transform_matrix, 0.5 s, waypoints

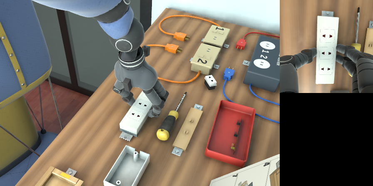R 514 219 34, 2 20 -98, 97 24 6, 45, tips 0 -34 176, 15 34 178, -15 34 178. Base. Camera 890 -241 660, -46 55 -70, 76 65 1
matrix: -0.244 0.970 0.016 0.514 0.951 0.236 0.201 0.219 0.191 0.064 -0.980 0.034; gripper: 0.045; thumb: 0.000 -0.034 0.176; index: 0.015 0.034 0.178; middle: -0.015 0.034 0.178
base: 0.000 0.000 0.000

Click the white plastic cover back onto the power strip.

matrix: -0.244 0.970 0.018 0.514 0.951 0.235 0.202 0.218 0.192 0.066 -0.979 0.037; gripper: 0.032; thumb: 0.000 -0.026 0.174; index: 0.015 0.028 0.177; middle: -0.015 0.028 0.177
